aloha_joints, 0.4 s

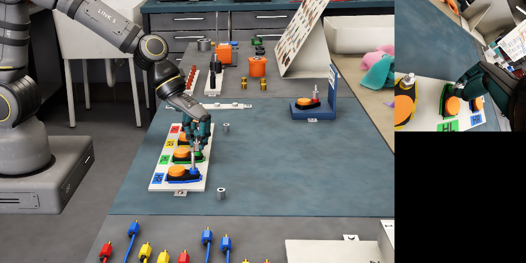R joints 10 4 11 123 -44 29 69, 476 -45 43, 0 2 -100, 83 -56 -1, 2, tips 12 29 104, 13 50 105, 5 38 53. Torso joints 470. Base. Camera 574 -1055 469, -9 93 -37, 100 8 -4
[0.179, 0.070, 0.184, 2.141, -0.769, 0.507, 1.206, 0.03, 0.012, 0.029, 0.104, 0.013, 0.050, 0.105, 0.005, 0.038, 0.053, 0.470, 0.000, 0.000, 0.000]

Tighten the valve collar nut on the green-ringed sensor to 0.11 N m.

[0.001, 0.361, 0.172, 1.768, -0.752, 1.233, 2.043, 0.00, 0.015, 0.043, 0.098, 0.016, 0.034, 0.099, 0.005, 0.037, 0.053, 0.470, 0.000, 0.000, 0.000]
